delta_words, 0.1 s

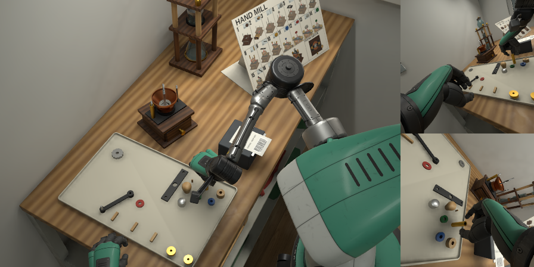R 9 1085 703, 17 97 18, -70 -1 72, 17, tips 15 24 125, 16 69 125, 6 43 74, -10 41 66, -21 39 59. L -202 1035 452, 13 83 54, 20 51 -84, 16, tips 15 -32 124, 21 -62 125, 4 -62 125, -13 -63 122, -28 -65 109. Base. Camera 2004, -1 78 63, 100 1 0

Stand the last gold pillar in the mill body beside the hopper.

R left 1 down 5 tipaway 0 open 1t500500500i500500500m500500499r500500500l499500500 L right 0 open 1t500500500i500500500m500499500r500499500l500501500 B500500500
